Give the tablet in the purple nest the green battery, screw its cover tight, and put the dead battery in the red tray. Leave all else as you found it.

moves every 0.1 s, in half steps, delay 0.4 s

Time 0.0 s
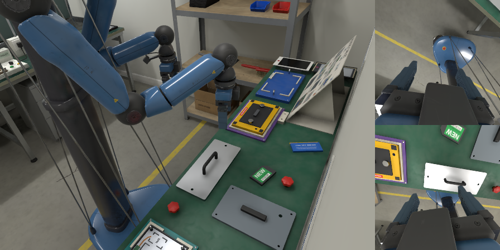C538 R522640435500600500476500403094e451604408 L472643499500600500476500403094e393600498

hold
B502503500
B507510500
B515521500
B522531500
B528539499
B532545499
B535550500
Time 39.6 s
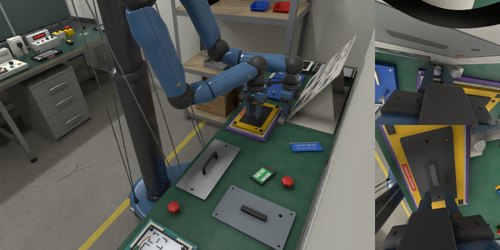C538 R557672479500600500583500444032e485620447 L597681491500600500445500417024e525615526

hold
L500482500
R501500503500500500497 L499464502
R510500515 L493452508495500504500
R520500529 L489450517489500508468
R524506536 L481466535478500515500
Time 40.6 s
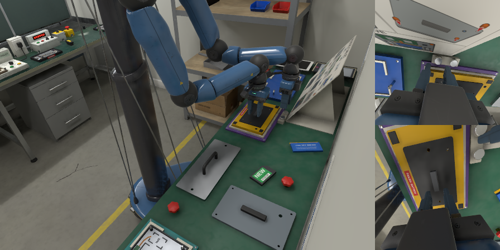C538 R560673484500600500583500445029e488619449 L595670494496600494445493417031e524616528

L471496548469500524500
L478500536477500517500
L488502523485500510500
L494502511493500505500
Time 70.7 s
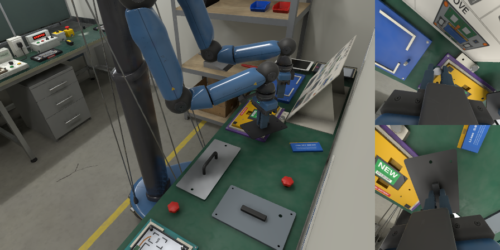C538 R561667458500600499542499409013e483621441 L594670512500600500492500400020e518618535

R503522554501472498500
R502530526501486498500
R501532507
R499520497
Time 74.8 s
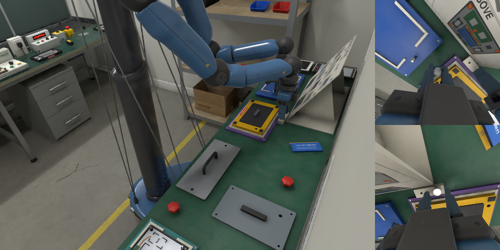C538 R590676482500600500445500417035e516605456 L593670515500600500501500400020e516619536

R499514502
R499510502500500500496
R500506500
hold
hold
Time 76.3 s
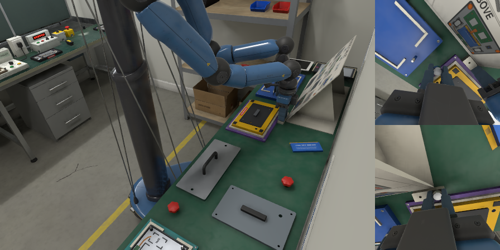C538 R590681482500600499445499417020e517605456 L593670515500600500501500400020e516619536

R475464496500440500500
R464490494500418500500
R461500492500408500500
R461500492499406502500
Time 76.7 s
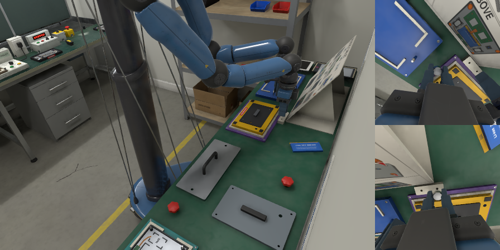C538 R590673482500600500452500412020e515606456 L593670515500600500501500400020e516619536

R461500492499404502500
R463500493500404500500 L498498499
R463500493500404500500 L484498491
R461500492499404502500 L468500480
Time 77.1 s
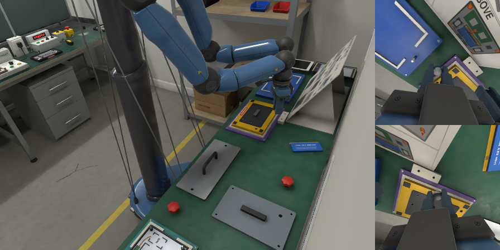C538 R582670480501600500512500401020e508611453 L593670515500600500501500400020e516619536

R461500492500406500500 L447500467
R461500492500406500500 L432500458
R461500492500406500500 L428500456
R461498492500404500500 L435504460
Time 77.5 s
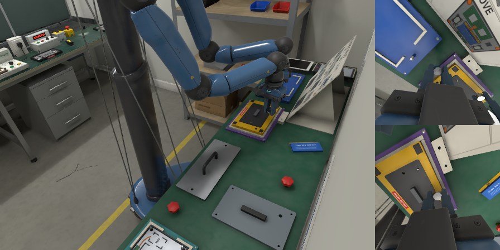C538 R574670479500600500575500434020e500615451 L591670514500600500501500400020e515619536

R461500492500404500500 L457514474
R464500492499406502500 L480522487
R465500493499408502500 L493518496
R467502493500414500500
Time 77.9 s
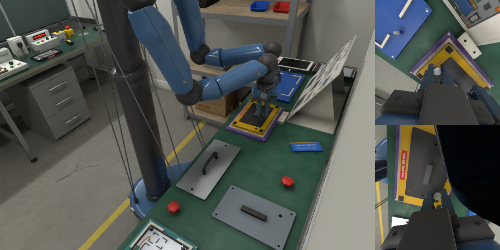C538 R565670477500600500600500500020e492618449 L577670505500600500501500400020e505622537

R475514496500438500500
R485522499500466500500
R494516499500486500500
R498506499
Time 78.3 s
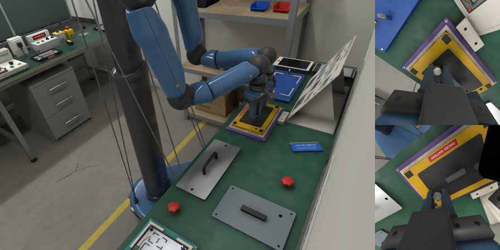C538 R557670475500600500576500565020e485620446 L572673502500600500501500400020e501622538

hold
hold
R501504503 L501504498
R501508503 L501508498
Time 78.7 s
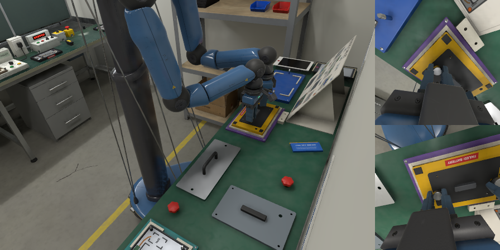C538 R554673475500600500559500581020e481621445 L572673502500600500501500400020e501622538

R501508503 L501508498
R499508502 L502508501
R500508500 L502508501
R500506500 L500506500
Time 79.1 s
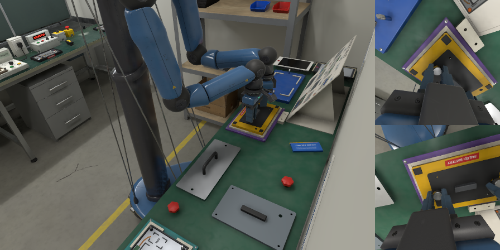C538 R554674475500600500559500581020e481621445 L573674502500600500501500400020e501622538

R501504503
hold
hold
R501502503500550500500 L498502499500550500500
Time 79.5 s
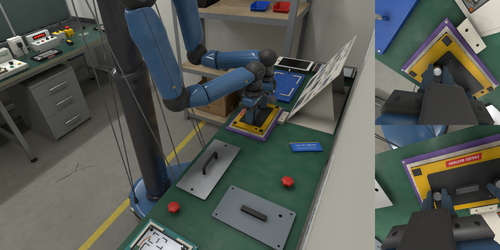C538 R554676475500600499559501581020e481621445 L573676502500600500501500400021e502622538

R501502503501598498500 L498502499500600500500
R502504501501616498500 L498502499500618500500
R502502501502620501500 L498502499500620500500
R502502501502620501500 L498502499500618500500
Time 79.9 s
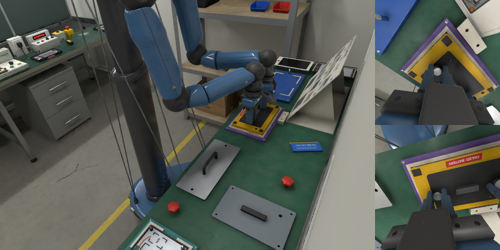C538 R554676475500600500563500578020e481621445 L573676502500600500496500400020e502622538

R502502501500618500500 L498502499500618500500
R502502501500618500500 L498502499500618500500
R502502501500620500500 L497502501500618500500
R502502501500620500500 L497502501500618500500
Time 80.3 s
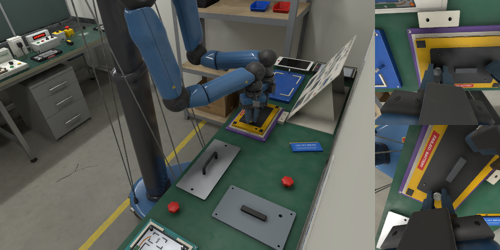C538 R554676475500600500600500501020e481621445 L573676502500600500421500439020e501622538

R502502501500620500500 L497502501500618500500
R502502501501620498500 L497502501500618500500
R503502499501620498500 L499502502500620500500
R503502499500618500500 L499502502500618500500
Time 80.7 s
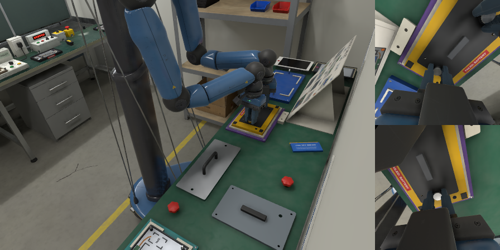C538 R554676475500600500564500423020e481621445 L573676502500600500403500524020e501622538

R501504498500612500511 L499502502500610500511
R501504498500570500500 L499502502500568500500
L500502500500524500500
R500504500500504500500
